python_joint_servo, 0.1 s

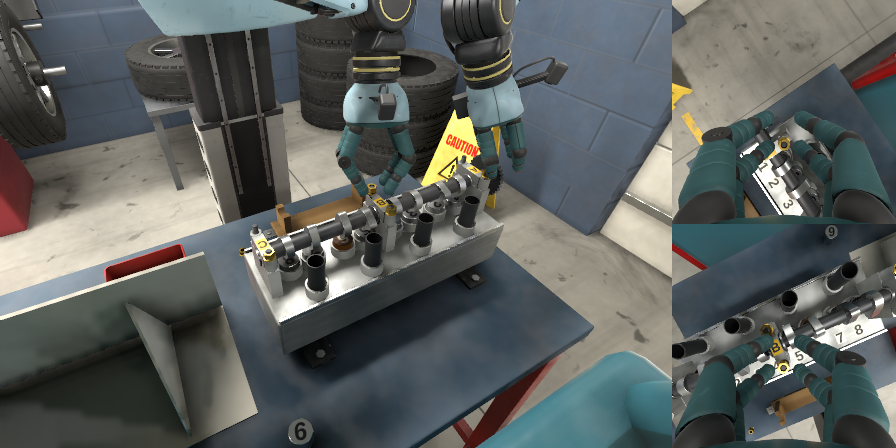R joints 97 -1 -110 90 -99 77 27, 440 58 204, 26 -11 -96, -40 -92 0, 20, tips 19 -18 131, 19 18 131, -19 18 131, -19 -18 131. L joints 95 50 -111 111 -113 84 31, 483 262 204, 21 33 -92, 83 -56 -1, 20, tips 19 18 131, 19 -18 131, -19 -18 131, -19 19 131. Torso joints 804. Base. Camera 800 -191 509, -66 35 -66, 47 89 0
right.servo_j([1.691, -0.019, -1.918, 1.568, -1.722, 1.343, 0.465])
right.gripper.move(0.020)
right.move_thumb(0.019, -0.018, 0.131)
right.move_index(0.019, 0.018, 0.131)
right.move_middle(-0.019, 0.018, 0.131)
right.move_ring(-0.019, -0.018, 0.131)
left.servo_j([1.665, 0.866, -1.944, 1.932, -1.976, 1.469, 0.538])
left.gripper.move(0.020)
left.move_thumb(0.019, 0.018, 0.131)
left.move_index(0.019, -0.018, 0.131)
left.move_middle(-0.019, -0.018, 0.131)
left.move_ring(-0.019, 0.019, 0.131)
torso.move(0.804)
base.move(0.000, 0.000, 0.000)

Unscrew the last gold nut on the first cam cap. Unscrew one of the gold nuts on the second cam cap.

right.servo_j([1.653, -0.099, -1.893, 1.407, -1.606, 1.497, 0.965])
right.gripper.move(0.021)
right.move_index(0.019, 0.019, 0.131)
right.move_middle(-0.019, 0.019, 0.131)
right.move_ring(-0.019, -0.018, 0.132)
left.servo_j([1.701, 1.014, -1.965, 1.990, -1.937, 1.224, -0.148])
left.move_thumb(0.019, 0.019, 0.131)
left.move_ring(-0.019, 0.018, 0.131)
torso.move(0.803)
